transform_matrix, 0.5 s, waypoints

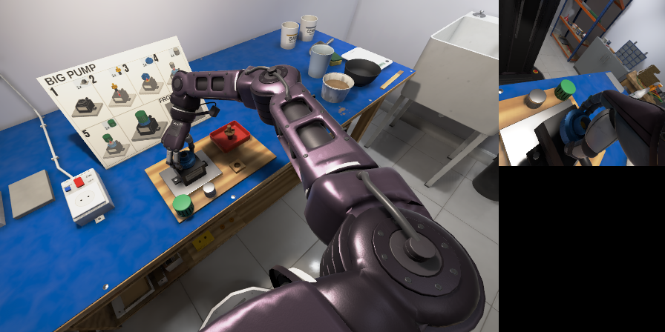R 538 -129 98, 0 0 -100, -44 90 0, 50, tips 12 8 105, 20 71 105, 5 71 105, -8 36 47, -19 36 43. Base. Camera 111 -46 580, 48 -36 -80, -60 -80 0
matrix: -0.898 -0.439 0.003 0.538 -0.439 0.898 0.000 -0.129 -0.003 -0.001 -1.000 0.098; gripper: 0.050; thumb: 0.012 0.008 0.105; index: 0.020 0.071 0.105; middle: 0.005 0.071 0.105; ring: -0.008 0.036 0.047; little: -0.019 0.036 0.043
base: 0.000 0.000 0.000

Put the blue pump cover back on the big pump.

matrix: -0.940 0.341 0.005 0.538 0.341 0.940 -0.001 -0.130 -0.005 0.001 -1.000 0.096; gripper: 0.036; thumb: 0.014 0.025 0.103; index: 0.019 0.062 0.105; middle: 0.005 0.060 0.103; ring: -0.008 0.036 0.046; little: -0.018 0.036 0.043
base: 0.001 -0.001 -0.001
